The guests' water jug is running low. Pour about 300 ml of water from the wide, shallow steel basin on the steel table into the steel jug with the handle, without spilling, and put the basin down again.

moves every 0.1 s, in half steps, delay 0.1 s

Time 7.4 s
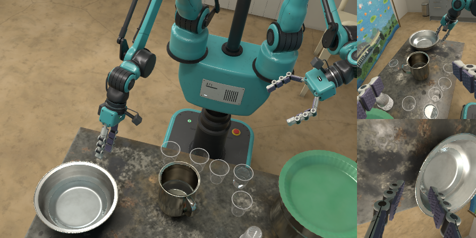C548 R470789465481591464457460419045e519668557 L595719460417549473467497594117e627656576

R500498500
R495508493
R491524484
R485546474
R482564467
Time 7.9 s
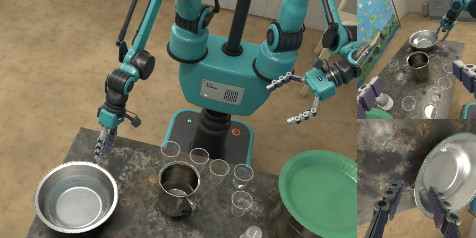C548 R469791463481591464457460419045e518669555 L595719461417549473467497594117e627655576

R480574465
R482576467
R485568471
R487558478
R491542484
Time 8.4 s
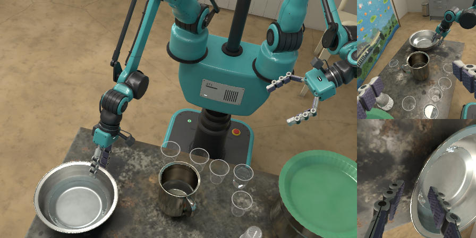C548 R465807456481591464457460419045e512679543 L595719460417549473467497594117e627656576

R493526490
R498512497
hold
hold
R500496500500500500460
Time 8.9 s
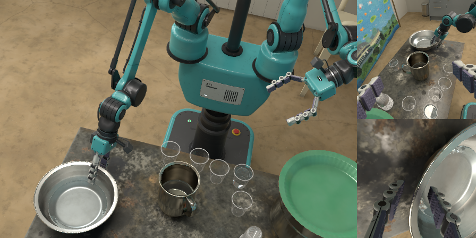C548 R464812454481591464457460419045e509684539 L595719461417549473467497594117e627656576

R500496500500500500460
R500496500500500500460
R501496502500500500468
hold
hold
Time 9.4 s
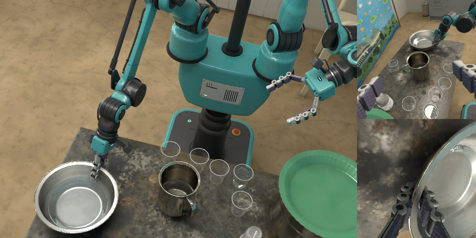C548 R464812454481592464457460419011e509684539 L595719461417549473467497594117e627656576

hold
hold
R501492502
R501484502
R501468502
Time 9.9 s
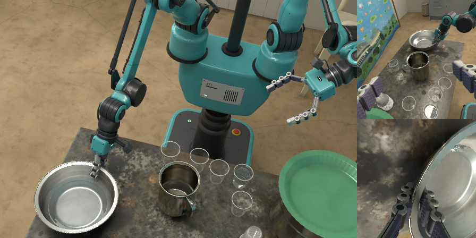C548 R464812454481592464456460420010e509684539 L595719460417549473467497594117e627656576

R504452502
R504432502
R506410505
R508396509
R511390509493498505500
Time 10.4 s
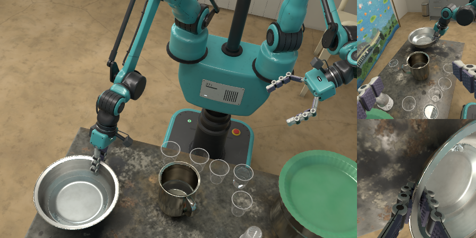C548 R465801454483593467456463418010e512679543 L595719460417549473467497594117e627656577

R514390512493494505500
R515392514493492505500
R518394519493490505500
R522400524495488506500
R527408525497486509500
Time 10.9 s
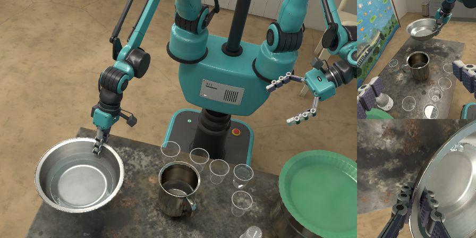C548 R467779457483592466461462416010e519668556 L595719460417549473467497594117e627656576

R530420525499484513500
R532432524500486517500
R533442523501486519500
R533452523499486520500
R538458523499486520500
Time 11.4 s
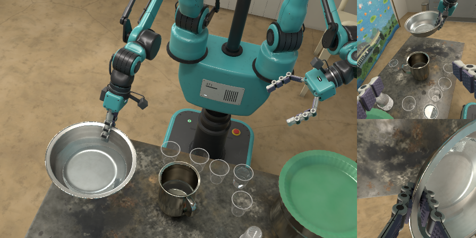C548 R473765462478592467474462411010e526662567 L595719460417549473467497594117e627656576

R539464524499488520500
R542468525499490520500
R544474525500490522500
R547478526500492522500
R550484526500492522500
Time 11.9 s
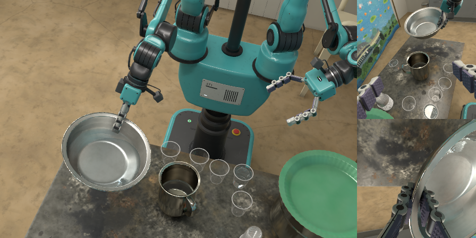C548 R481760466467589469487463408010e532658575 L595719460417549473467497594117e627656576

R553488527498494521500
R552492525498496518500
R550496523497498517500
R545498522496498512500
R538500520494500509500
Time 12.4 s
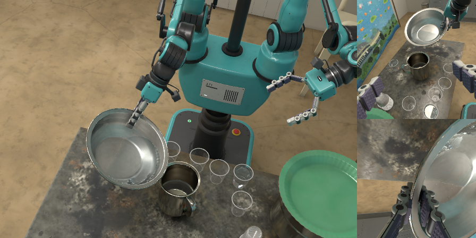C548 R492759471455585471495465406011e537657580 L595719460417549473467497594117e627656576

R527498515495500506500
R520496511
hold
R505494504493500500500
R502494503490500500500
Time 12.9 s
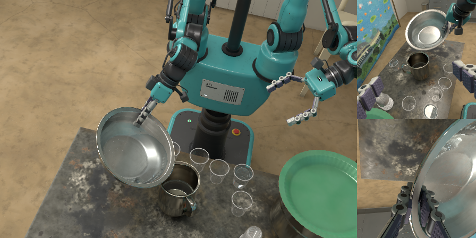C548 R497760473452583472496466406011e538657581 L595719460417549473467497594117e627656576

hold
hold
hold
hold
R501492502491500501500
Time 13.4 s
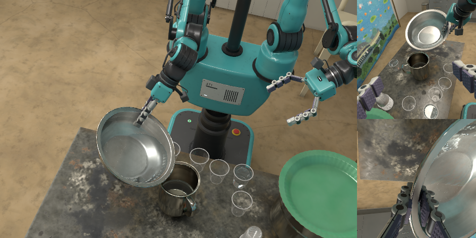C548 R497760473452583470496464407011e538657582 L595719460417549473467497594117e627656576

hold
hold
hold
hold
hold
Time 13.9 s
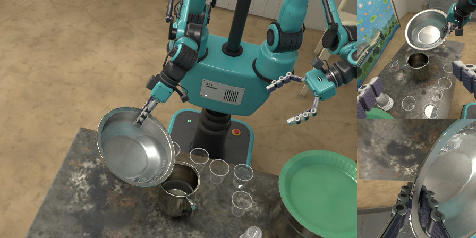C548 R497760473452582470497464407011e538657582 L595719460417549473467497594117e627656576

hold
hold
hold
hold
hold
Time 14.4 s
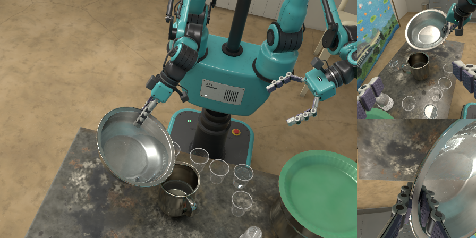C548 R497760473452582470497464407011e538657582 L595719460417549473467497594117e627656576

hold
hold
hold
hold
hold
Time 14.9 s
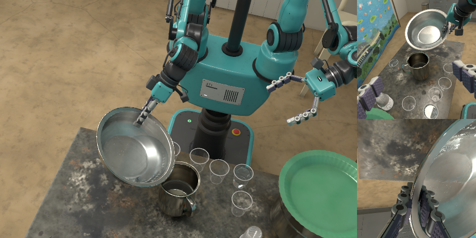C548 R497760473452582470497464407011e538657582 L595719460417549473467497594117e627656576

hold
hold
hold
hold
hold
